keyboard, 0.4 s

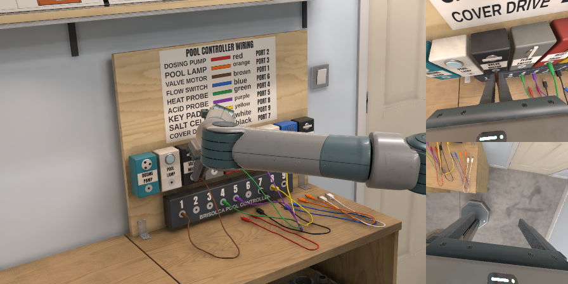R 765 223 1730, 0 100 0, 85 0 53, 128. L -79 601 1655, -31 82 49, 85 0 53, 10. Base. Camera 783, -2 29 96, 100 5 0

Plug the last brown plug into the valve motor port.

R> s1 L> a8 w12 x10
